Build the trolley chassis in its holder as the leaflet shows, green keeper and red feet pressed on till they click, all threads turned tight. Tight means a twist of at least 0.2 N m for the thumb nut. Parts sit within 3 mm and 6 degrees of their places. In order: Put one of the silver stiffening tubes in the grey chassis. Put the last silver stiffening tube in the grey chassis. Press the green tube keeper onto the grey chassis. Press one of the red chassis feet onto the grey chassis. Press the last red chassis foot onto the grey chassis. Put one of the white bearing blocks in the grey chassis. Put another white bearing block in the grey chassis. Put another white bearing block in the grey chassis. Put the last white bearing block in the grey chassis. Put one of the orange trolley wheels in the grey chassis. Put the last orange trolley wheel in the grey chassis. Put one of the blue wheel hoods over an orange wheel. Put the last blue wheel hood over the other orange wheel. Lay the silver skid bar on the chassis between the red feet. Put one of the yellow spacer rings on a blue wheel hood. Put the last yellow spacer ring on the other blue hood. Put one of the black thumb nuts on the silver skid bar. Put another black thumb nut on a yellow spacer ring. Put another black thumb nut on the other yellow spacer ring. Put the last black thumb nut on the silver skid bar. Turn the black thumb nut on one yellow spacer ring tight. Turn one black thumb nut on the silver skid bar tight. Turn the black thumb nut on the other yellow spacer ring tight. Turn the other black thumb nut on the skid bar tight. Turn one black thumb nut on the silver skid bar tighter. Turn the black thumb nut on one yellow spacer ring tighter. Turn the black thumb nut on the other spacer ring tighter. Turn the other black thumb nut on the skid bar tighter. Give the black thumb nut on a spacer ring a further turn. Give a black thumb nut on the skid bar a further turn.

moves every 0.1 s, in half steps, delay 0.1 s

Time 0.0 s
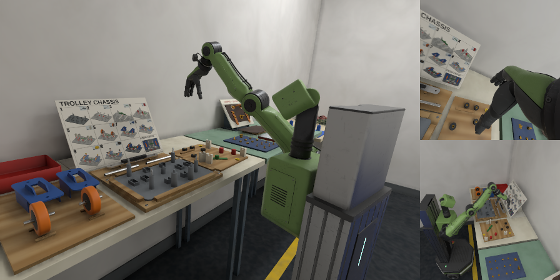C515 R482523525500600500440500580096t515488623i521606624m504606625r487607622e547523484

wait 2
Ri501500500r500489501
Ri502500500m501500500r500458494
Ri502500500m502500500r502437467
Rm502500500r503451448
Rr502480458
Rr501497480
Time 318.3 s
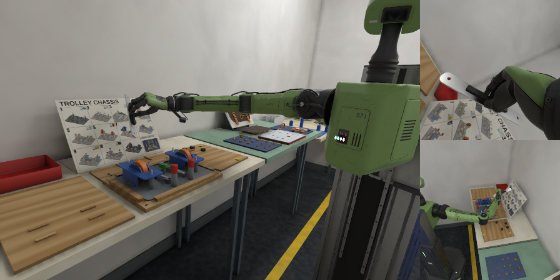C515 R428541482417555492468440427008t515535624i524558626m507559625r490543557e545522520

R542502466529456485500
R542504466529458482500
R545504467529458482500
R545506467528458481500
R546508468530460480500
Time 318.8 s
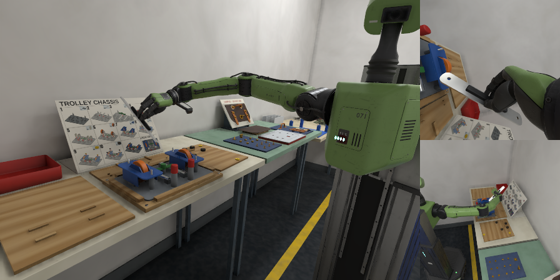C515 R439543473431569479493464407008t515535624i524558626m507559625r490543557e541501515

R546512468531460479500
R548516467530460477500
R548522467529460478500
R549526469527460476500
R550528471526460475500
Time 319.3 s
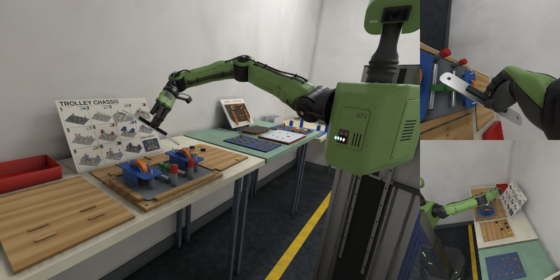C515 R454550463459589479528491404008t515535624i524558626m507559625r490543557e532487502

R550530471526460475500
R550532471525460473500
R550534471524460471500
R547532473521462474500
R544530475517466476500
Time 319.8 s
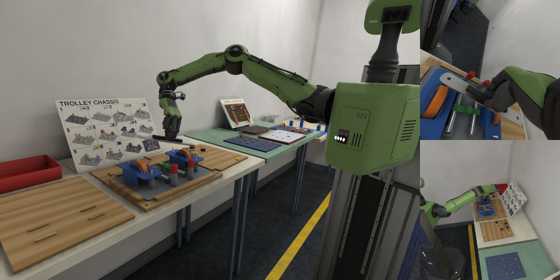C515 R468558456486598489558500419008t515535624i524558626m507559625r490543557e521483483

R535524481514472478500
R527518486510480483500m498487493r500500499
R514508493
hold
R501498502500500500500
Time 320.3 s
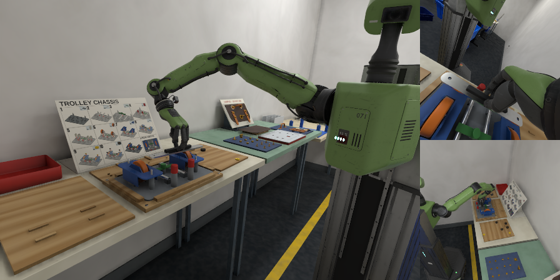C515 R475563452502600497572497431008t515535624i524558626m505558624r490543556e517484474

hold
B500500501
B500500509
B500500520
R501498497 B500500524
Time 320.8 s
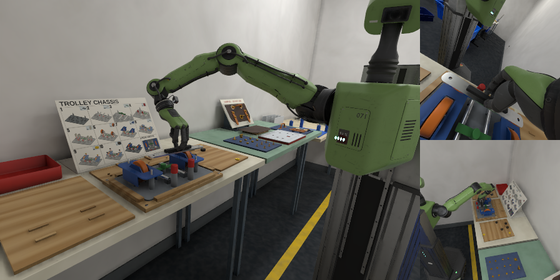C515 R475563450502600497573497432008t515535624i524558626m505558624r490543556e515485471

B500500515
Rt503527488m501488494
hold
hold
hold
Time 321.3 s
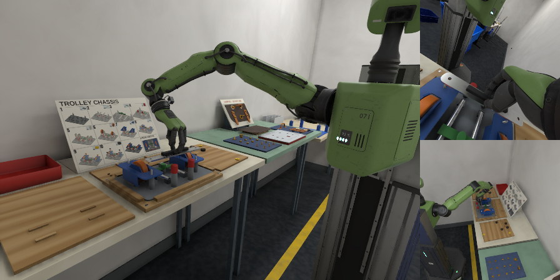C515 R473563444502600497576497435008t515535624i524558626m507559624r490543556e514484468

hold
R502514499503502501500
R503528501504504500500
R500530500
R499522498503500501500
